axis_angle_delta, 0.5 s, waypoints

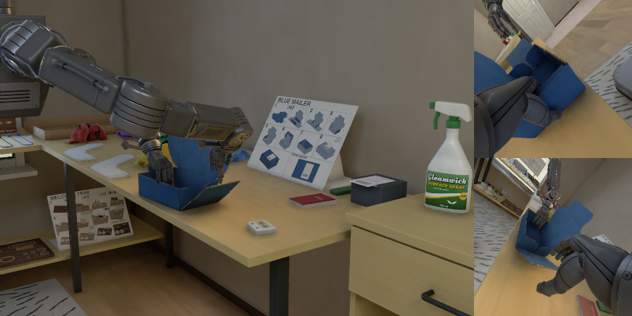R 509 -254 136, 8 24 -97, 31 92 25, 56, tips 13 5 105, 18 73 105, 3 73 105, -10 74 102, -23 75 92. L 503 99 19, 0 0 -100, -3 100 0, 3, tips 14 -31 103, 19 -48 105, 4 -47 104, -10 -46 100, -23 -73 92. Base. Camera -226 -1433 478, 55 81 -21, 83 -56 0

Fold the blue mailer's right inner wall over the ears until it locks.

right position: -0.2 -2.5 -0.8; rotation: -0.65 0.30 0.70 3.6; gripper: 5.6; thumb: 0.0 0.0 0.0; index: 0.0 0.0 0.0; middle: 0.0 0.0 0.0; ring: 0.0 0.0 0.0; little: 0.0 0.1 0.0
left position: -0.1 0.1 0.0; rotation: 0.01 0.03 -1.00 1.2; gripper: 0.0; thumb: 0.2 -2.5 -1.3; index: -0.3 1.8 -0.9; middle: 0.0 0.8 -0.3; ring: 0.0 0.2 0.0; little: 0.0 0.0 0.0
base: 0.0 0.0 0.0
